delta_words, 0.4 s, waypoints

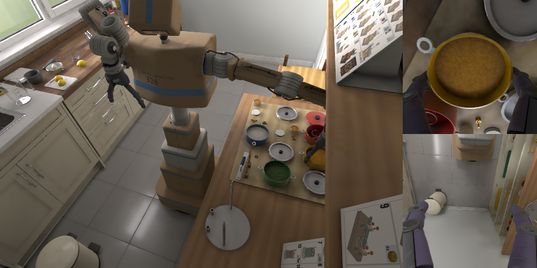R -340 566 705, 0 100 0, 95 0 -32, 126, tips 0 -74 146, 0 74 147. L 496 910 649, 0 100 0, -94 0 -35, 116, tips 0 67 147, 0 -66 147. Base. Camera 957, -5 74 67, 100 7 0

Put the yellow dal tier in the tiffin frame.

R right 0 tipaway 0 L right 0 close 18t500471503i500543501 B500500500
